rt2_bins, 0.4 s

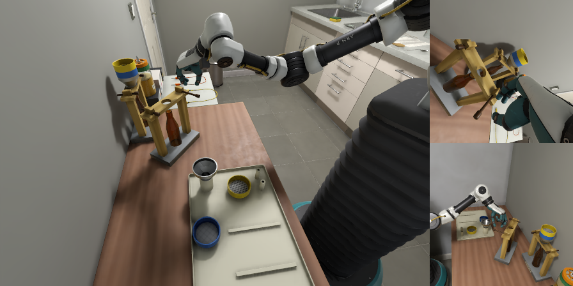R 461 -602 292, -18 -29 -94, 71 -70 8, 26, tips 15 26 125, 23 68 125, 6 67 125, -10 40 66, -21 39 59. Base. Camera 740 25 619, -37 -63 -69, -85 53 -3

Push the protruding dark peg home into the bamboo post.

0 133 119 124 151 96 87 184 128 128 128 128 128 128 128 128 128 128 128 128 128 128 128 128 128 128
